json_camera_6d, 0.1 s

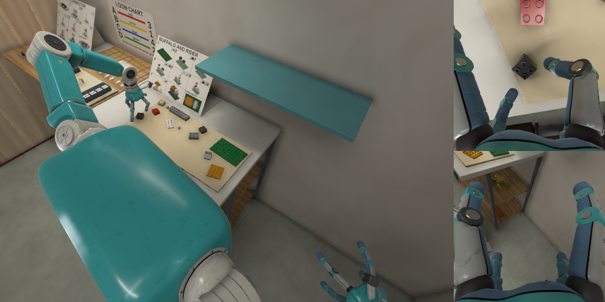R 291 291 564, -9 -35 93, 86 45 25, 126, tips 0 -73 123, 72 0 123, 0 72 123, -72 0 123. L -441 -214 1128, -4 61 79, 99 11 -4, 52, tips 0 33 123, 96 0 109, 0 -33 123, -96 0 109. Base. Camera 827, 7 -64 -76
{"right": {"position": [0.291, 0.291, 0.564], "rotation": [0.505, -0.824, -0.258, 0.858, 0.446, 0.254], "gripper": 0.126, "thumb": [0.000, -0.073, 0.123], "index": [0.072, 0.000, 0.123], "middle": [0.000, 0.072, 0.123], "ring": [-0.072, 0.000, 0.123]}, "left": {"position": [-0.441, -0.214, 1.128], "rotation": [0.115, -0.787, 0.606, 0.993, 0.113, -0.041], "gripper": 0.052, "thumb": [0.000, 0.033, 0.123], "index": [0.096, 0.000, 0.109], "middle": [0.000, -0.033, 0.123], "ring": [-0.096, 0.000, 0.109]}, "base": [0.000, 0.000, 0.000]}

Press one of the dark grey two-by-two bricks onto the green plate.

{"right": {"position": [0.292, 0.291, 0.565], "rotation": [0.505, -0.824, -0.257, 0.858, 0.446, 0.255], "gripper": 0.126, "thumb": [0.000, -0.073, 0.123], "index": [0.072, 0.000, 0.123], "middle": [0.000, 0.072, 0.123], "ring": [-0.072, 0.000, 0.123]}, "left": {"position": [-0.448, -0.213, 1.137], "rotation": [0.098, -0.763, 0.639, 0.993, 0.113, -0.017], "gripper": 0.053, "thumb": [0.000, 0.033, 0.123], "index": [0.096, 0.000, 0.109], "middle": [0.000, -0.033, 0.123], "ring": [-0.096, 0.000, 0.109]}, "base": [0.000, 0.000, 0.000]}
